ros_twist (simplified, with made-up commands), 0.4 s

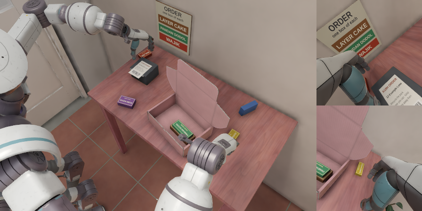R 667 -480 147, 1 0 -100, 100 7 1, 69, tips 21 13 153, 30 103 155, 6 102 155. L 763 221 120, 1 0 -100, -100 -6 -1, 95, tips 22 0 153, 30 -115 155, 6 -115 155. Base. Camera 327 -661 964, 29 51 -81, 83 -56 -6

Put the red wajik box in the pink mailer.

right_twist: {linear: {x: 0.000, y: 0.000, z: 0.000}, angular: {x: 0.00, y: 0.00, z: 0.00}}
right_gripper: {position: 0.069}
right_thumb: {thumb_x: 0.000, thumb_y: 0.000, thumb_z: 0.000}
right_index: {index_x: 0.000, index_y: 0.000, index_z: 0.000}
right_middle: {middle_x: 0.000, middle_y: 0.000, middle_z: 0.000}
left_twist: {linear: {x: 0.110, y: 0.173, z: -0.093}, angular: {x: 0.00, y: 0.02, z: -0.01}}
left_gripper: {position: 0.095}
left_thumb: {thumb_x: 0.000, thumb_y: 0.000, thumb_z: 0.000}
left_index: {index_x: 0.000, index_y: 0.000, index_z: 0.000}
left_middle: {middle_x: 0.000, middle_y: 0.000, middle_z: 0.000}
cmd_vel: {linear: {x: 0.000, y: 0.000}, angular: {z: 0.000}}
